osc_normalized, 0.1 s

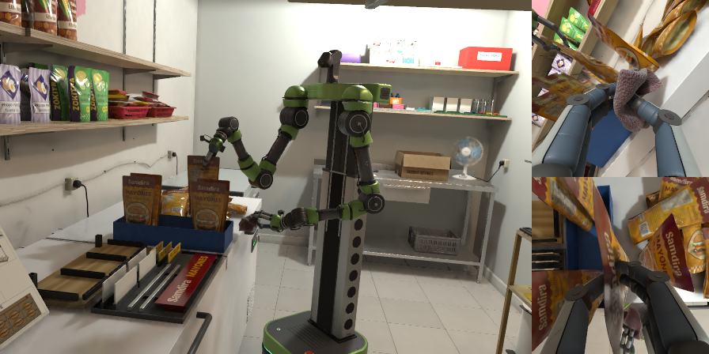R 603 -211 1173, 34 -26 -90, -61 -79 0, 0, tips 0 -9 147, 12 1 145, -12 4 148. L 401 -66 939, 65 -75 10, -29 -37 -88, 1, tips 0 12 145, 12 -6 147, -12 -6 147. Base. Camera 1458 1576 1477, -55 -82 -17, -83 55 6

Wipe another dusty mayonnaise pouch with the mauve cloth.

[-0.112, 0.060, -0.069, -0.003, 0.011, 0.109, 1.00, 0.000, 0.000, 0.000, 0.000, 0.000, 0.000, 0.000, 0.000, 0.000, 0.038, 0.021, -0.008, -0.084, 0.041, -0.036, 1.00, 0.000, 0.000, 0.000, 0.000, 0.000, 0.000, 0.000, 0.000, 0.000, 0.000, 0.000, 0.000]
